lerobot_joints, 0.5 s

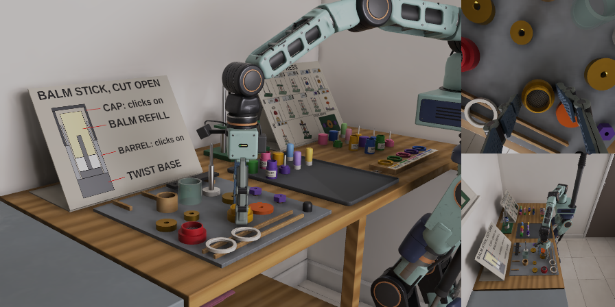R joints -65 76 12 44 -13 61 29, 270 636 32, 0 0 -100, 71 -71 0, 68. Torso joints 384. Base. Camera -425 1441 441, 65 -72 -26, -74 -67 1
{"j1.pos": -64.9, "j2.pos": 76.0, "j3.pos": 11.8, "j4.pos": 44.0, "j5.pos": -13.0, "j6.pos": 60.7, "j7.pos": 29.3, "grip.pos": 49, "t1.pos": 384.3, "forward.pos": 0.0, "left.pos": 0.0, "turn_left.pos": 0.0}

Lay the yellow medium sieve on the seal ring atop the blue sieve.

{"j1.pos": -64.9, "j2.pos": 76.0, "j3.pos": 11.8, "j4.pos": 44.0, "j5.pos": -13.0, "j6.pos": 60.7, "j7.pos": 29.3, "grip.pos": 35, "t1.pos": 384.3, "forward.pos": -0.1, "left.pos": 0.0, "turn_left.pos": 0.0}
